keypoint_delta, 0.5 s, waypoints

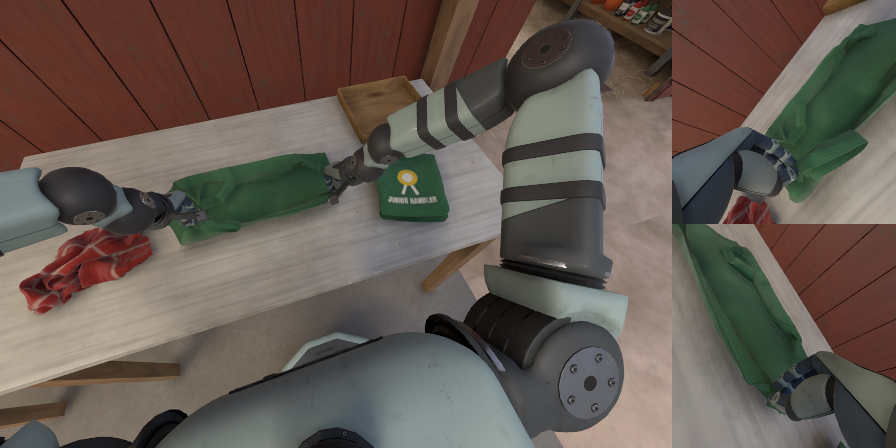R -3 558 425, 0 100 -1, -58 1 81, 0, tips 13 35 103, 18 48 105, 3 48 105, -11 44 102. L -323 496 291, 1 100 -4, 31 -4 -95, 0, tips 13 -37 102, 18 -48 105, 3 -46 104, -10 -43 102. Base. Head -18 60. Camera 1416, 0 87 50, 100 0 0

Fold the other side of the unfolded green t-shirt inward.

R494497515496500498505500502t501513495i500491497m501495498r500498500 L486491547502500492502501492t501491496i499508497m500502499r500500500 B500500500 E499500
